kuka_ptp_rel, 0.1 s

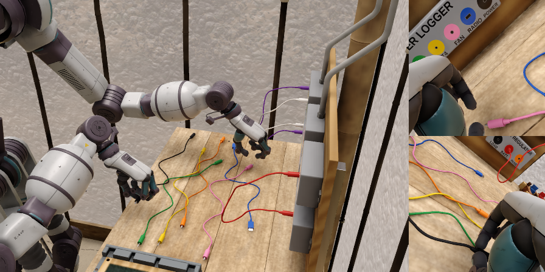R joints 16 30 -57 133 -18 -108 71, 391 -81 45, 3 -12 -99, 94 -34 7, 0, tips 24 45 132, 27 71 134, 9 55 79. L joints 31 18 -20 90 22 -67 -5, 755 168 43, 10 7 -99, -92 39 -6, 12, tips 24 -35 133, 26 -81 135, 9 -55 93. Torso joints 568. Base. Camera 602 -1046 872, -1 85 -52, 100 2 0

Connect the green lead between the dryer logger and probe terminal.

R: PTP_REL {A1 1.47, A2 0.52, A3 0.75, A4 0.05, A5 2.44, A6 1.57, A7 -2.35}
L: PTP_REL {A1 0.03, A2 -0.02, A3 -0.02, A4 -0.07, A5 -0.01, A6 0.01, A7 -0.01}
L: GRIP(11.9)
